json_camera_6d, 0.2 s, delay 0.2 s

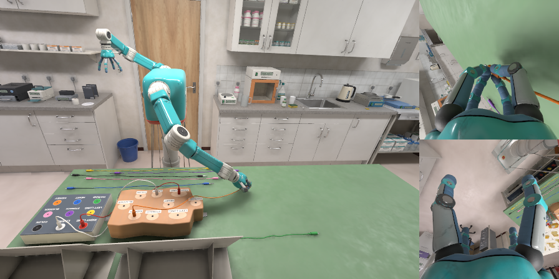R -692 -489 1348, -4 88 47, 9 47 -88, 126, tips 0 -73 123, 72 0 123, 0 72 123, -72 0 123. L 217 260 1089, 66 48 58, -18 85 -49, 3, tips 0 12 120, 4 0 121, 0 -4 123, -14 0 122. Base. Camera 1625, 5 -88 -47
{"right": {"position": [-0.692, -0.489, 1.348], "rotation": [0.995, -0.006, 0.101, 0.092, 0.468, -0.879], "gripper": 0.126, "thumb": [0.000, -0.073, 0.123], "index": [0.072, 0.000, 0.123], "middle": [0.000, 0.072, 0.123], "ring": [-0.072, 0.000, 0.123]}, "left": {"position": [0.217, 0.260, 1.089], "rotation": [0.729, -0.220, -0.648, -0.181, 0.852, -0.492], "gripper": 0.003, "thumb": [0.000, 0.012, 0.120], "index": [0.004, 0.000, 0.121], "middle": [0.000, -0.004, 0.123], "ring": [-0.014, 0.000, 0.122]}, "base": [0.000, 0.000, 0.000]}

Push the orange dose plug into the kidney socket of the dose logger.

{"right": {"position": [-0.692, -0.489, 1.348], "rotation": [0.995, -0.008, 0.100, 0.092, 0.468, -0.879], "gripper": 0.126, "thumb": [0.000, -0.073, 0.123], "index": [0.072, 0.000, 0.123], "middle": [0.000, 0.072, 0.123], "ring": [-0.072, 0.000, 0.123]}, "left": {"position": [0.215, 0.251, 1.084], "rotation": [0.735, -0.232, -0.637, -0.163, 0.852, -0.498], "gripper": 0.000, "thumb": [0.000, -0.009, 0.106], "index": [-0.027, 0.000, 0.092], "middle": [0.000, 0.029, 0.090], "ring": [0.018, 0.000, 0.096]}, "base": [0.000, 0.000, 0.000]}
